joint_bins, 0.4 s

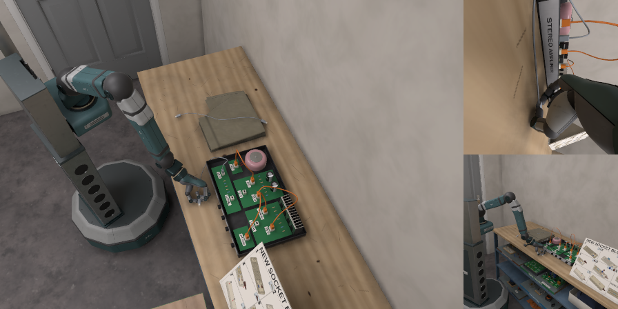R joints 77 57 106 -40 -57, 179 -611 1, -38 -59 -71, 82 -57 4, 2, tips 17 33 105, 20 57 106, 6 43 69. Torso joints 649. Base. Camera -189 -1208 1410, 37 41 -83, 74 -67 0

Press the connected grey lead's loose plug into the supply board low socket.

128 129 129 124 131 0 128 130 127 128 127 127 128 128 126 128 128 128 128
